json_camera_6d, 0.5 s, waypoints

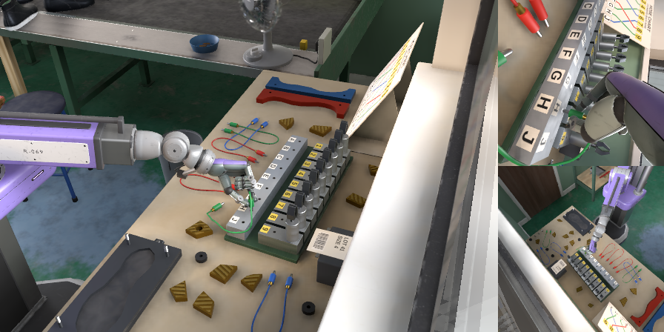R 0 87 1333, 50 86 -13, 78 -38 50, 0, tips 18 37 121, 16 62 122, 7 32 74, -8 29 66, -17 31 59. Base. Camera 962, -4 -79 -61
{"arm": {"position": [0.000, 0.087, 1.333], "rotation": [-0.374, 0.349, 0.859, 0.780, -0.382, 0.495], "gripper": 0.000, "thumb": [0.018, 0.037, 0.121], "index": [0.016, 0.062, 0.122], "middle": [0.007, 0.032, 0.074], "ring": [-0.008, 0.029, 0.066], "little": [-0.017, 0.031, 0.059]}, "base": [0.000, 0.000, 0.000]}

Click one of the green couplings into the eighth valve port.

{"arm": {"position": [0.001, 0.089, 1.334], "rotation": [-0.374, 0.349, 0.859, 0.780, -0.382, 0.495], "gripper": 0.000, "thumb": [0.018, 0.042, 0.120], "index": [0.016, 0.057, 0.121], "middle": [0.007, 0.032, 0.073], "ring": [-0.009, 0.029, 0.065], "little": [-0.016, 0.031, 0.059]}, "base": [0.000, 0.000, 0.000]}
